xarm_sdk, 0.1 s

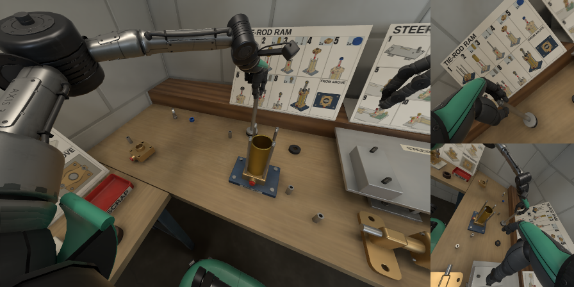R 443 -184 1121, 1 0 -100, 34 94 0, 96, tips 15 -12 123, 24 105 124, 6 106 125, -10 40 66, -22 39 60. L 643 110 1014, 13 -2 -99, -99 11 -13, 8, tips 15 -35 124, 24 -58 125, 6 -58 125, -10 -41 57, -22 -41 52. Base. Head 24 36. Camera 154 36 1256, 63 33 -71, 40 -91 -7
right.set_servo_cartesian([442.7, -183.9, 1120.9, 179.8, 0.5, 160.0])
right.set_gripper_position(850)
right.move_thumb(15.1, -12.3, 123.0)
right.move_index(23.8, 105.4, 124.3)
right.move_middle(6.2, 106.3, 125.3)
right.move_ring(-9.6, 40.1, 66.3)
right.move_little(-21.6, 38.9, 59.9)
left.set_servo_cartesian([643.4, 109.6, 1014.1, -172.7, -0.3, -96.6])
left.set_gripper_position(67)
left.move_thumb(14.7, -35.2, 123.6)
left.move_index(24.2, -57.9, 124.9)
left.move_middle(5.8, -57.8, 125.0)
left.move_ring(-9.7, -41.4, 57.3)
left.move_little(-21.6, -40.9, 52.4)
base.move(0.0, 0.0, 0.0)
head.move(24.1, 36.1)

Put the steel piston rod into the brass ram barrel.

right.set_servo_cartesian([442.4, -183.8, 1121.0, 179.8, 0.6, 160.0])
right.move_thumb(14.9, -12.0, 123.1)
right.move_middle(5.4, 106.3, 125.3)
right.move_ring(-9.6, 40.1, 67.0)
right.move_little(-21.2, 38.9, 60.2)
left.set_servo_cartesian([642.9, 109.3, 1015.7, -172.7, -0.3, -96.6])
left.set_gripper_position(0)
left.move_thumb(15.8, -46.8, 119.7)
left.move_index(23.0, -52.5, 123.0)
left.move_middle(5.5, -51.1, 122.1)
left.move_ring(-10.7, -42.5, 56.0)
left.move_little(-21.7, -42.0, 51.2)
base.move(-0.1, 0.0, 0.0)
